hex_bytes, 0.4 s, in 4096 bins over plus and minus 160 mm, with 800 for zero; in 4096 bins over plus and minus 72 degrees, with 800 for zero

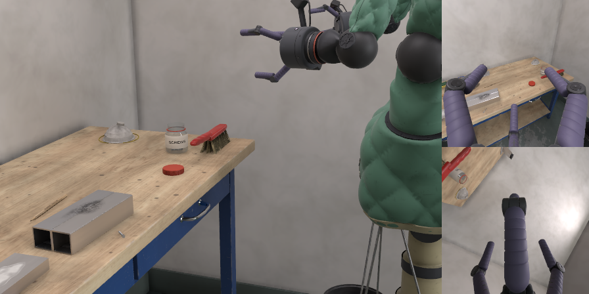R 252 202 1855, -98 8 -19, 15 -33 -93, 102. L 73 178 1344, -73 7 68, 61 -37 70, 102. Camera 580, -1 28 96, 100 2 0

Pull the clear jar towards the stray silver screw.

8397938B17FB82481F0017AC75A8678147BD86D646
